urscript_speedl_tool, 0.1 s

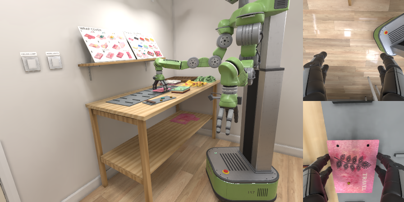R 62 297 1532, 0 100 0, -78 0 62, 110, tips 18 -64 147, 18 63 147, -18 62 147, -18 -64 147. L 324 318 689, 0 100 0, 63 0 78, 126, tips 18 74 147, 18 -74 147, -18 -74 147, -18 74 147. Base. Camera 324, -2 25 97, 100 7 0

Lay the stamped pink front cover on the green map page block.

speedl(in_tool([-0.001, 0.002, -0.084, 0.00, 0.00, 0.00]), a=5) # right
rq_move(61) # right
set_thumb([0.000, 0.000, 0.000]) # right
set_index([0.000, 0.000, 0.000]) # right
set_middle([0.000, 0.000, 0.000]) # right
set_ring([0.000, 0.000, 0.000]) # right
speedl(in_tool([0.000, 0.000, 0.000, 0.00, 0.00, 0.00]), a=5) # left
rq_move(0) # left
set_thumb([0.000, 0.000, 0.000]) # left
set_index([0.000, 0.000, 0.000]) # left
set_middle([0.000, 0.000, 0.000]) # left
set_ring([0.000, 0.000, 0.000]) # left
set_base([0.000, 0.000, 0.00])
